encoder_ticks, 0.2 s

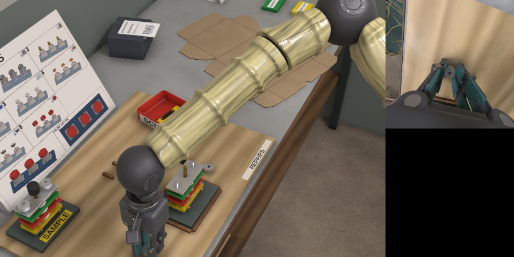R joints 120 6 68 102 -63 -68 -25, 606 204 833, 0 0 -100, 95 32 0, 21. Torso joints 435. Camera 46 577 1774, 55 -49 -68, -67 -74 -1
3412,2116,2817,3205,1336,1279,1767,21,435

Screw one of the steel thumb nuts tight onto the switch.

3418,2124,2830,3203,1344,1262,1763,11,435
